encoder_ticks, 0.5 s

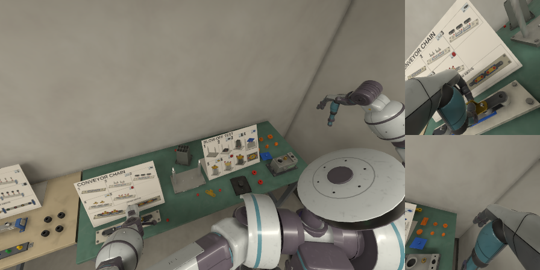R joints 109 57 -52 113 -108 101 -132, 667 -276 1340, 0 0 -100, 100 0 0, 119, tips 21 -14 152, 30 130 154, 6 130 155. L joints 83 132 -112 121 3 -19 89, 186 771 895, 1 18 -98, -86 -50 -10, 0, tips 25 -47 133, 28 -68 135, 9 -56 78. Torso joints 496. Base. Camera -167 371 2012, 68 3 -73, 6 -100 1
3285,2695,1451,3335,825,3192,543,119,21,-14,152,30,130,154,6,130,155,2989,3545,769,3421,2080,1831,3061,0,25,-47,133,28,-68,135,9,-56,78,496,0,0,2048

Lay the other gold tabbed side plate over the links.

3285,2695,1451,3335,825,3192,543,119,21,-14,152,30,130,154,6,130,155,2989,3545,769,3421,2080,1831,3061,5,25,-40,133,27,-76,135,9,-55,87,496,0,0,2048
